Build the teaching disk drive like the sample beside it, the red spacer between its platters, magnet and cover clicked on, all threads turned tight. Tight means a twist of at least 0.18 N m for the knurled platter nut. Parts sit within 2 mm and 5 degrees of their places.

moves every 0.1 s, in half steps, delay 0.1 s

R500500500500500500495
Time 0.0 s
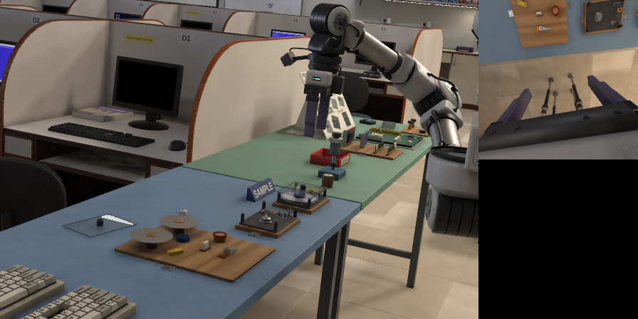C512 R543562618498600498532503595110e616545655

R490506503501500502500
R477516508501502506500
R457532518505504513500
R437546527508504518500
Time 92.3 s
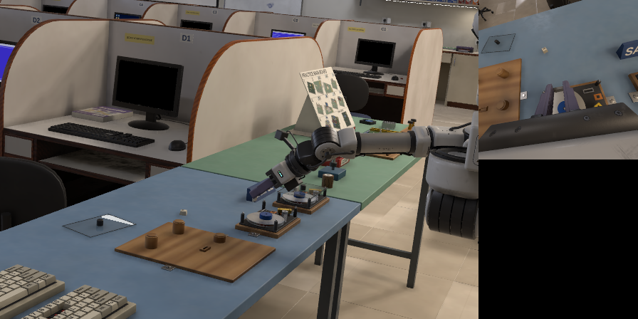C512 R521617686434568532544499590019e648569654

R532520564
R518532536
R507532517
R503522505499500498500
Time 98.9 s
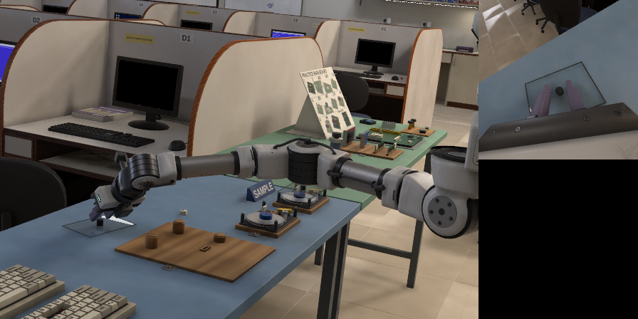C512 R425633659451567556575499567030e543584635

hold
hold
hold
R500500500501500502478
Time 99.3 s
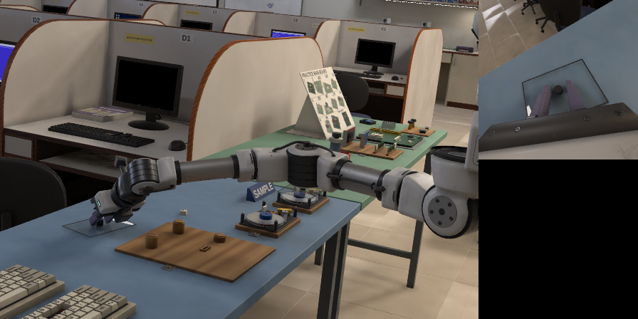C512 R425635658451567556574499567030e543584635

hold
hold
hold
hold
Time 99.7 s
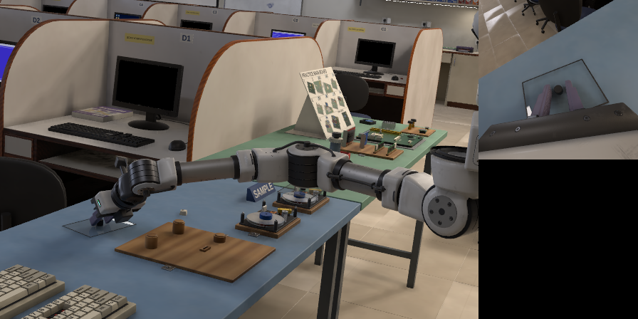C512 R425635658450566556574499567015e543584635

hold
hold
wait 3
R500482500
R500460500
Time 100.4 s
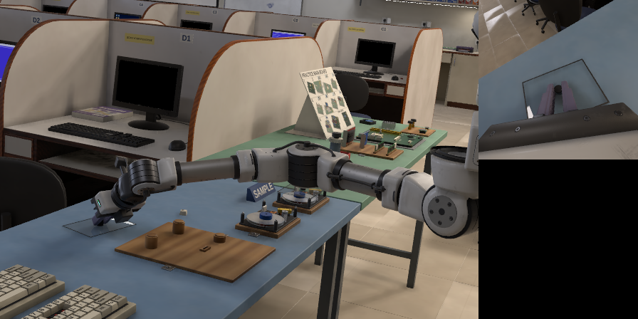C512 R425634658450566556574499567015e543583635

R503432501
R514418504
R544430512500498500500
R575454519500496500500
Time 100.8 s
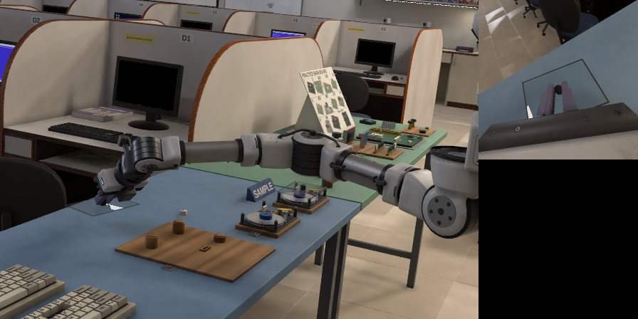C512 R429619659450566556574499567015e548575639

R593478525500496500500
R600494526499494498500
R603500526499494498500
R603500526500494500500e605484550
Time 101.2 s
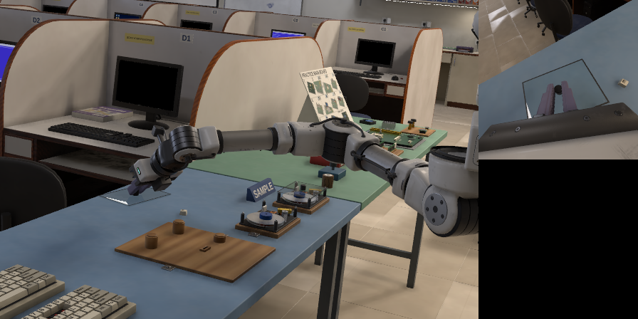C512 R450616664448566554571499570015e568571653

R603502526500494500500e604484542
R603502526500494500500e608490535
R603502526500494500500e608494528
R603502526499494498500e610490520
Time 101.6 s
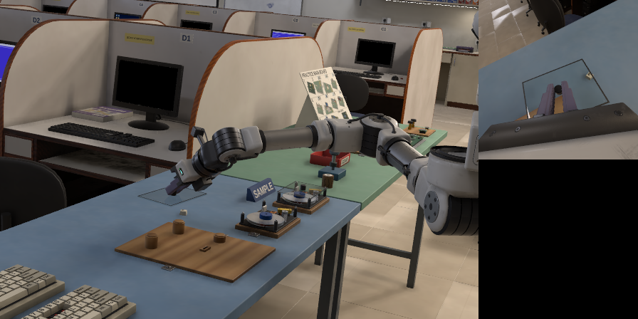C512 R472616670445566552568499573015e592569661

R603500526499494498500e611494513
R602500525500494500500e614498506
R602502525498494501500e616496498
R603502526498494501500e618492488
